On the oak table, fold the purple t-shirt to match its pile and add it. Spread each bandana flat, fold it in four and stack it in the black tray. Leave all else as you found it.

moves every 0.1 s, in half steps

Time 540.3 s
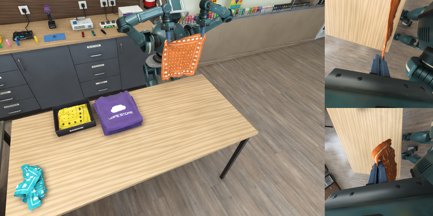C547 R525675577515594469453534581003e448645571 L590675607507598484458518589002e643651654

hold
hold
hold
hold
hold
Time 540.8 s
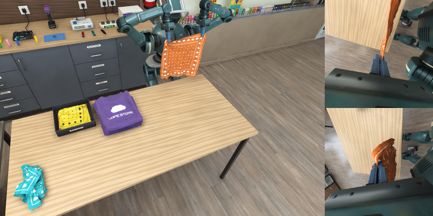C547 R525675577515594469453534581003e448645571 L590675607507598484458518589002e643651654

hold
hold
hold
hold
hold
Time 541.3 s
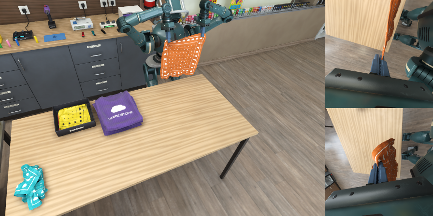C547 R525675577515594469453534581003e448645571 L590675607507598484458518589002e643651654

hold
hold
hold
hold
hold
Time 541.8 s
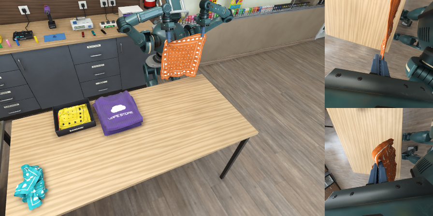C547 R525675577515594469453534581003e448645571 L590675607507598484458518589002e643651654

hold
hold
hold
hold
hold
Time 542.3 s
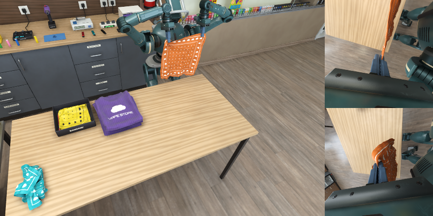C547 R525675577515594469453534581003e448645571 L590675607507598484458518589002e643651654

hold
hold
hold
hold
hold
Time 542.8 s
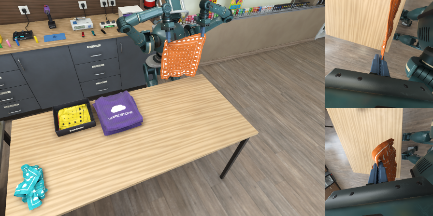C547 R525675577515594469453534581003e448645571 L590675607507598484458518589002e643651654

hold
hold
hold
hold
hold
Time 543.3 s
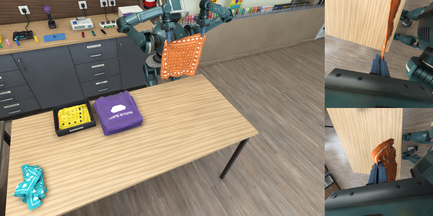C547 R525675577515594469453534581003e448645571 L590675607507598484458518589002e643651654

hold
R499512494 L504514498
R499526489 L506526495
R501534488 L508532489
R502534486 L508534489
